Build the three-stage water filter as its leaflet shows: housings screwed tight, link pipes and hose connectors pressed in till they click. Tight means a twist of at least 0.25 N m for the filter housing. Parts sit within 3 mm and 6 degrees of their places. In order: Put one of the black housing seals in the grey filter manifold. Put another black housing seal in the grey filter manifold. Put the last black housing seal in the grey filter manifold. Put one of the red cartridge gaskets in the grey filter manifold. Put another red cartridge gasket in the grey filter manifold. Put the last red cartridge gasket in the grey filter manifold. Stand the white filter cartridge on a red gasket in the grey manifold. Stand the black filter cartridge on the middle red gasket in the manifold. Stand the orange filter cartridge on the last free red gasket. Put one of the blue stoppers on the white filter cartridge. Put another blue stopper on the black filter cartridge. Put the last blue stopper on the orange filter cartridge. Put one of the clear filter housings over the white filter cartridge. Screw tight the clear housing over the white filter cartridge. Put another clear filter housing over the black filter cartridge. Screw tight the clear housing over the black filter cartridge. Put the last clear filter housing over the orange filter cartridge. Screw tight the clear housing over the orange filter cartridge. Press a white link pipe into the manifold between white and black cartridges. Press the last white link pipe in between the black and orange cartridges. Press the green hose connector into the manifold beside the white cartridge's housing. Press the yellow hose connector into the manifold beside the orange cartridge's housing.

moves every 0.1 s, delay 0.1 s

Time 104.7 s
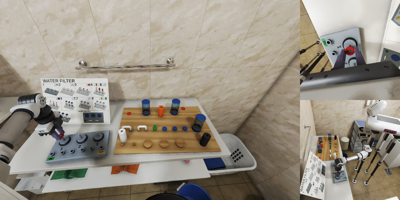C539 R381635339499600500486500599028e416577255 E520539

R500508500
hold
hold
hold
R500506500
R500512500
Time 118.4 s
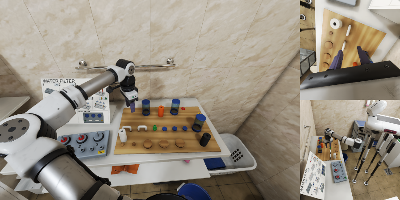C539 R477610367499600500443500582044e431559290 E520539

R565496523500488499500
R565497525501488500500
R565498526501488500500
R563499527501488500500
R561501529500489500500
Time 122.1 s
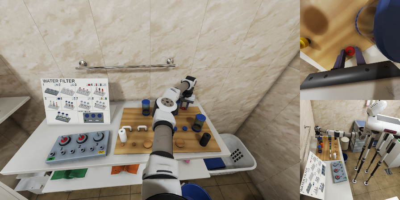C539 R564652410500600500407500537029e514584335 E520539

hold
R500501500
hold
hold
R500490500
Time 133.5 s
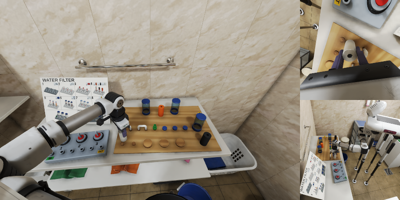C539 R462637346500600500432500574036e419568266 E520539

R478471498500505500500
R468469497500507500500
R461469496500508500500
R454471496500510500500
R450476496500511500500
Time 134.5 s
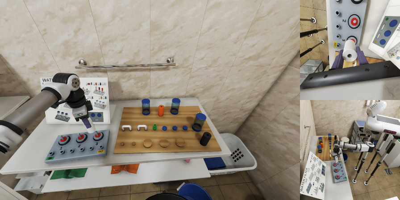C539 R421613342500600500457500590036e418562251 E520539

R444504496500512501500
R447507496500512501500
R451509496500511500500
R458509497500509500500
R466508498500507501500
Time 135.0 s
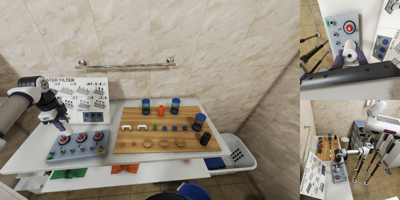C539 R393616340501600500478500598036e417567253 E520539

R478506499500505501500
R488504500500503501500
R496502500
hold
hold
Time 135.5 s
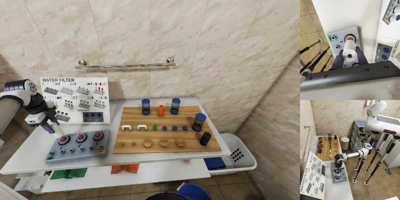C539 R382619339500600500486500599036e417568255 E520539

hold
R499501501
R498504501
R499509501
R500512501
R500515501
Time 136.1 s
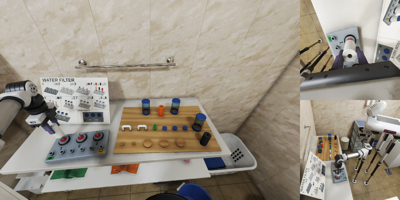C539 R381620339500600500486500599036e417569256 E520539

R500517500
R500516500
R500512500
R500506500
R500503500
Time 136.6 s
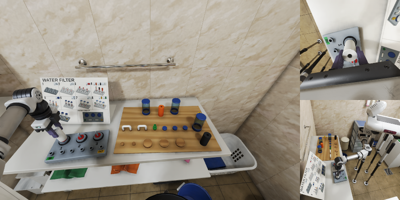C539 R382628339500600500486500599036e416573255 E520539

hold
hold
R500502500500500500518
hold
hold
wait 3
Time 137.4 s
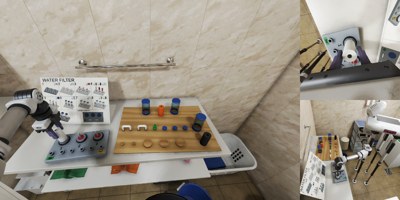C539 R381629339499600500486500599052e416573255 E520539

R500494500
R500483500
R500474500
R502471500
R509473500
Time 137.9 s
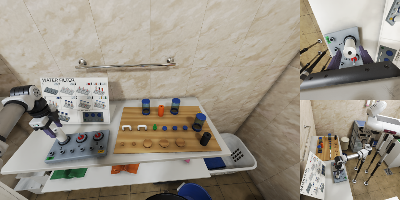C539 R381623339499600500486500599054e417571255 E520539

R519478500
R531483500
R541488500
R549491500
R557495500
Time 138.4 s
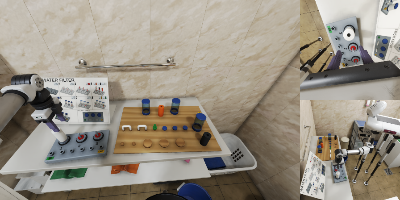C539 R394612339499600500486500599054e417564252 E520539

R563498500
R567500500e500499498
R568501500
R569503499
R570503500
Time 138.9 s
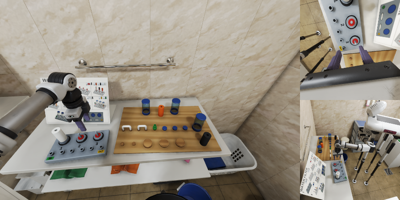C539 R427611339499600500486500599054e418562249 E520539

R571504500
R570505501500500500500
R570506500
R570506500
R570507500
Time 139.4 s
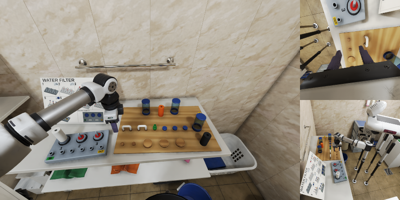C539 R464614339499600500485500599054e420559260 E520539

R570507501
R569507501
R569507500
R569507500
R570507501
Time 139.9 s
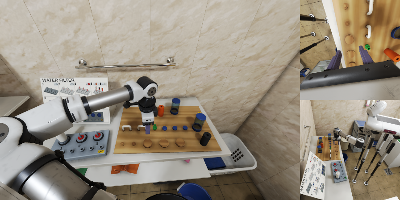C539 R500617339499600500485500599054e429555283 E520539

R569508501
R569508500
R569508500
R568507501
R565507501
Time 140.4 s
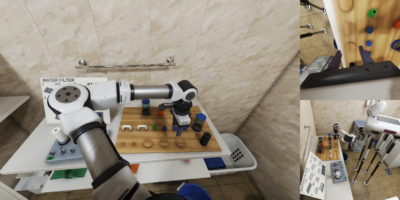C539 R537621339500600500485500599054e452552311 E520539

R560507501
R555507500
R547506500
R539505501
R527504501
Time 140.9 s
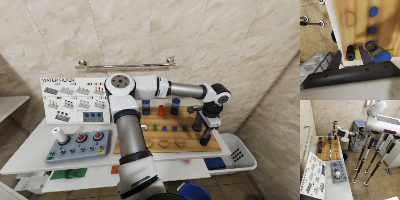C539 R568625338500600499486500599054e479554326 E520539

R516502500
R507500500
hold
hold
hold
R500507499
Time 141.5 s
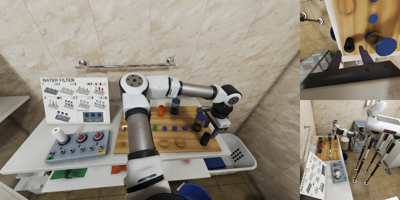C539 R576626339500600500486500599054e486555329 E520539

R501513499
R501517499
R501517499
R500517499
R500515500
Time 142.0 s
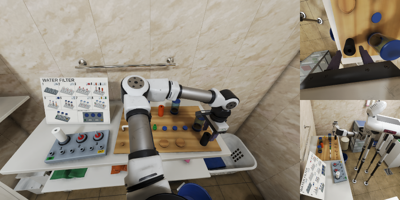C539 R576632338500600500486500599054e487558330 E520539

R500513500
R500510500
R500506500
hold
hold
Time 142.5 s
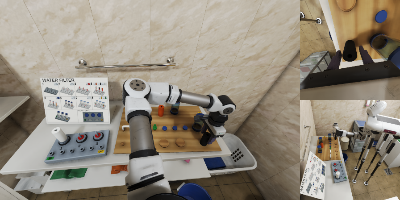C539 R576638338500600500486500599054e488561331 E520539

R500500500500500500476
hold
hold
hold
hold
hold
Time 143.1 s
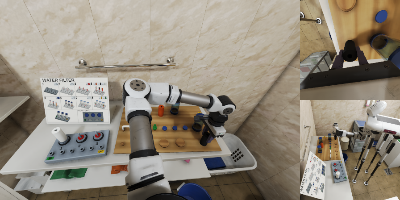C539 R576638338500600500486500599036e488561331 E520539

hold
R500500500500500500492
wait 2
R500492500
R497483500
R489479500
R479479501
R468481501
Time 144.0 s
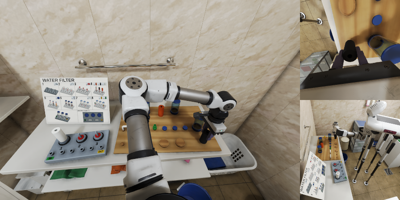C539 R573632338500600500486500599036e485558329 E520539

R458483501
R450485501
R444486501
R439488501
R436489501
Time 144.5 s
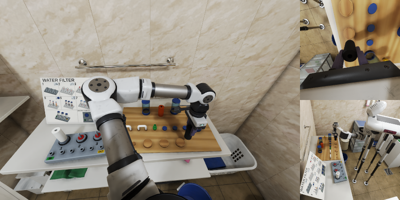C539 R548623339501600500486500599036e463553319 E520539

R433490501
R432491501
R431493501
R431493501
R431494501
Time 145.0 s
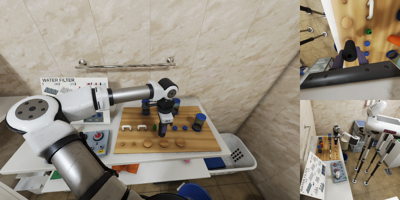C539 R513619340500600500486500599036e437553295 E520539

R431494501
R431495502
R431495502
R431496502
R431496502
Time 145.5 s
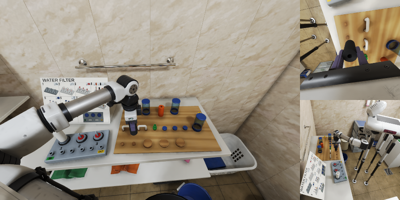C539 R476616341500600500486500599036e422557269 E520539

R431497502
R431498502
R432499502
R434499502
R437501502
